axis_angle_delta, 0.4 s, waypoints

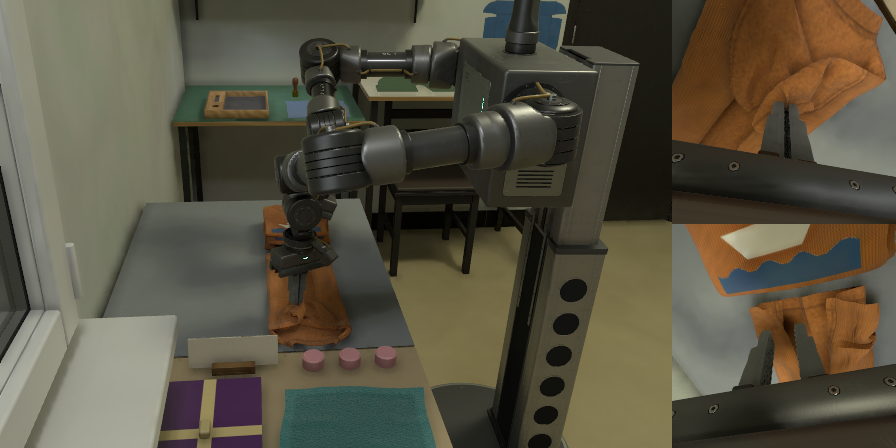R 503 -96 73, 37 3 -93, -93 -6 -38, 23. L 503 141 44, 5 1 -100, 85 53 5, 3. Base. Camera 496 1294 770, -6 -90 -43, -100 5 3

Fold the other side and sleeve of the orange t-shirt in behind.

right position: 0.0 0.0 0.0
left position: -1.6 0.0 1.1; rotation: 0.12 -0.51 -0.85 12.3; gripper: 0.5
base: 0.0 0.0 0.0
